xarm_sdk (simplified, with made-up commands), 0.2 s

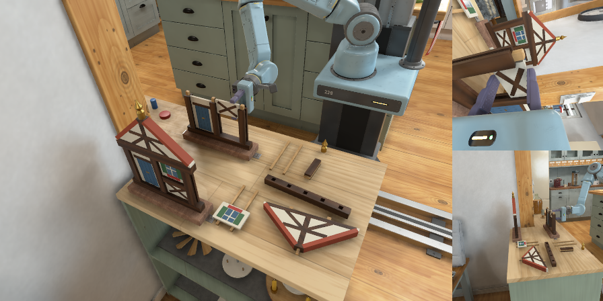R 552 -232 188, 100 0 0, 0 0 100, 49. Base. Camera 1226 212 716, -60 -44 -67, -52 85 -9
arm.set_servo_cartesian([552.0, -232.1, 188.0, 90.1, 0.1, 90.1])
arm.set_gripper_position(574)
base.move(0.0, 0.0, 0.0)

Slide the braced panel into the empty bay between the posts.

arm.set_servo_cartesian([552.2, -232.3, 154.2, 90.2, 0.0, 90.1])
arm.set_gripper_position(465)
